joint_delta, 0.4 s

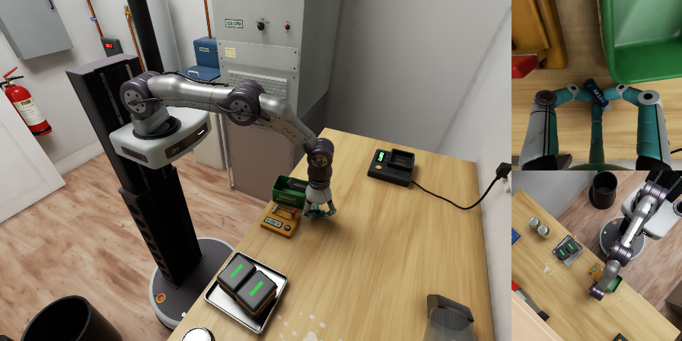R joints -13 83 46 47 -46, 559 115 17, 7 2 -100, 51 86 5, 16, tips 0 -14 110, 14 8 111, -12 7 110. Torso joints 820. Camera 683 -427 630, -42 66 -63, 86 51 -4

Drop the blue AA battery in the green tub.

R498397611481497485t500501499i494496497m503498498
